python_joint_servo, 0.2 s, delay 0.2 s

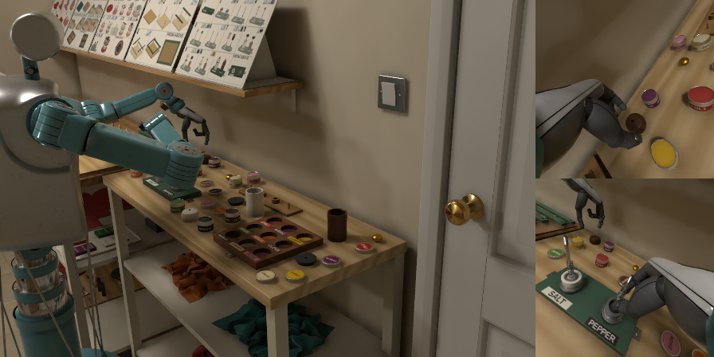R joints 72 34 -76 121 39 -71 85, 468 -13 90, -6 38 -92, 99 15 -1, 2, tips 16 33 124, 16 56 125, 6 44 67. L joints 67 29 -35 64 61 -71 -9, 664 241 85, -6 -14 -99, -90 43 0, 35, tips 14 -13 124, 15 -81 126, 6 -44 74. Torso joints 265. Base. Camera -211 -1596 656, 51 79 -34, 83 -55 -4
right.servo_j([1.263, 0.597, -1.332, 2.117, 0.674, -1.234, 1.481])
right.gripper.move(0.002)
right.move_thumb(0.016, 0.033, 0.124)
right.move_index(0.016, 0.056, 0.125)
right.move_middle(0.006, 0.044, 0.067)
left.servo_j([1.165, 0.510, -0.615, 1.119, 1.069, -1.239, -0.152])
left.gripper.move(0.035)
left.move_thumb(0.014, -0.013, 0.124)
left.move_index(0.015, -0.081, 0.126)
left.move_middle(0.006, -0.044, 0.074)
torso.move(0.265)
base.move(0.000, 0.000, 0.000)

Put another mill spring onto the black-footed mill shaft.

right.servo_j([1.233, 0.600, -1.345, 2.106, 0.637, -1.211, 1.481])
right.gripper.move(0.000)
right.move_thumb(0.016, 0.039, 0.123)
right.move_index(0.016, 0.052, 0.124)
left.servo_j([1.165, 0.510, -0.615, 1.118, 1.069, -1.238, -0.153])
left.move_thumb(0.015, -0.013, 0.124)
left.move_middle(0.006, -0.044, 0.073)
